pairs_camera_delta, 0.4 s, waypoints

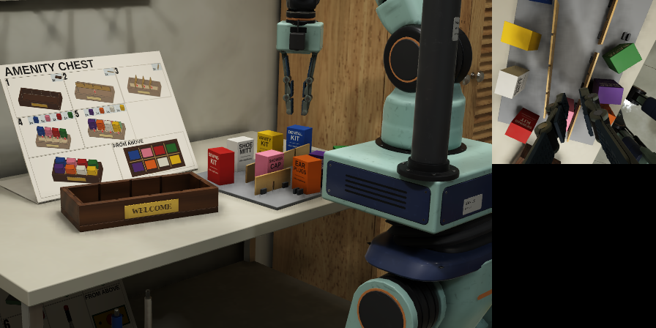R 115 -132 1827, -2 96 27, 98 7 -19, 20. Base. Camera 1389, 2 -96 -26

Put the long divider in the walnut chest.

position x=-37 y=+53 z=+67 rotation rx=-0.1 ry=+23.1 rz=+6.7
